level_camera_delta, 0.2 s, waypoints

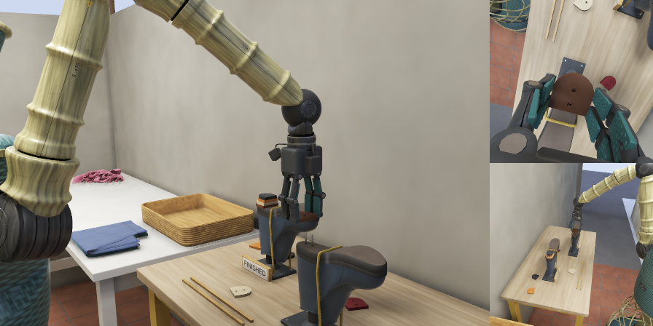R 120 288 1013, 0 100 1, 83 0 56, 56. Base. Camera 566, -1 17 99, 100 3 0

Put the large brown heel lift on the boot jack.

R511514488500500500491 B500500500
